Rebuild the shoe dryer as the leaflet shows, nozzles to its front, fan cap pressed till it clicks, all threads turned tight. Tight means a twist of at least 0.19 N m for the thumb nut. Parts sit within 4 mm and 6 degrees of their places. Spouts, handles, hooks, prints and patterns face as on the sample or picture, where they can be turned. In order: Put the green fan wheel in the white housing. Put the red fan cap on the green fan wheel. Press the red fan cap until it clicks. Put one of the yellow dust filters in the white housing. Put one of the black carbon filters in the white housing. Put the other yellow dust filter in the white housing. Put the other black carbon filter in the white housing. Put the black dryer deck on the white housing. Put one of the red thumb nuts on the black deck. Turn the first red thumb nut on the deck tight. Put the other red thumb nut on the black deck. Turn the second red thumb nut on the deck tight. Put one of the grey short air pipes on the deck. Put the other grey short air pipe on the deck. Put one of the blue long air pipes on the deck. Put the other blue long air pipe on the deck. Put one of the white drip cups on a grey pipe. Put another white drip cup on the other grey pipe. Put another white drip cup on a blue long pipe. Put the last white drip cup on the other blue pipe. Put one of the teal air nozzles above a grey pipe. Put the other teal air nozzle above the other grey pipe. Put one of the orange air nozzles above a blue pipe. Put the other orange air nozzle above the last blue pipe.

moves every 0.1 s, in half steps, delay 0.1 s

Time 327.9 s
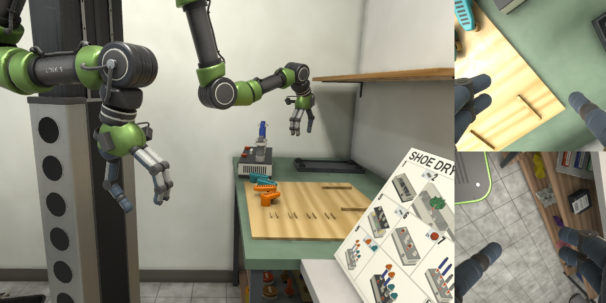C511 R461545387535593488588463469060t500461645i512538646m488538646e376482416 L577540563500600501574500567082t500550645i512451647m488451647e490501511

L524546367499534499500
L524546367499534499500
L527546367499534499500
L527544367499534499500
L529544367499534499500
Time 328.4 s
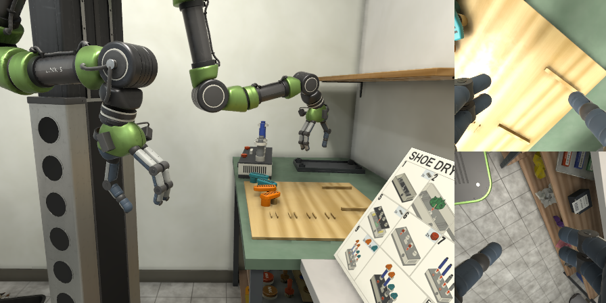C511 R461545387535593488588463469060t500461645i512538646m488538646e376482416 L583549535500600500588500547082t500550645i512451647m488451647e485503504

L529542367499534499500
L532540367497534500500
L534538368499534499500
L535536367500534500500
L535536367500534500500
